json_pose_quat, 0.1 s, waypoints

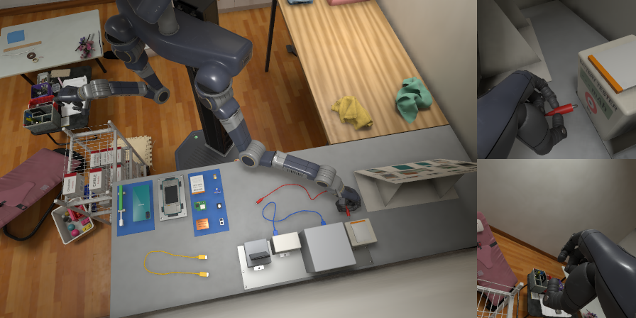R 377 -401 188, 25 -44 -86, 42 -75 50, 17, tips 17 25 106, 17 69 108, 7 43 74, -10 40 66, -21 39 60. L 73 846 44, 34 31 -89, 68 -74 0, 1, tips 18 -34 106, 19 -56 108, 7 -45 62, -10 -43 55, -22 -42 51. Base. Camera 536 624 1157, -34 -24 -91, -55 83 -1
{"right": {"position": [0.377, -0.401, 0.188], "rotation": [0.252, 0.934, 0.245, 0.068], "gripper": 0.017, "thumb": [0.017, 0.025, 0.106], "index": [0.017, 0.069, 0.108], "middle": [0.007, 0.043, 0.074], "ring": [-0.010, 0.040, 0.066], "little": [-0.021, 0.039, 0.060]}, "left": {"position": [0.073, 0.846, 0.044], "rotation": [0.085, -0.905, -0.352, -0.221], "gripper": 0.001, "thumb": [0.018, -0.034, 0.106], "index": [0.019, -0.056, 0.108], "middle": [0.007, -0.045, 0.062], "ring": [-0.010, -0.043, 0.055], "little": [-0.022, -0.042, 0.051]}, "base": [0.000, 0.000, 0.000]}

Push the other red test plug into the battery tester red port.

{"right": {"position": [0.378, -0.401, 0.188], "rotation": [0.251, 0.934, 0.245, 0.068], "thumb": [0.017, 0.025, 0.107], "index": [0.018, 0.070, 0.108], "middle": [0.007, 0.044, 0.074], "ring": [-0.010, 0.040, 0.065]}, "left": {"position": [0.072, 0.845, 0.045], "rotation": [0.084, -0.906, -0.351, -0.222], "gripper": 0.000, "thumb": [0.018, -0.042, 0.102], "index": [0.021, -0.048, 0.103], "middle": [0.006, -0.045, 0.062], "ring": [-0.010, -0.044, 0.055], "little": [-0.021, -0.041, 0.052]}}
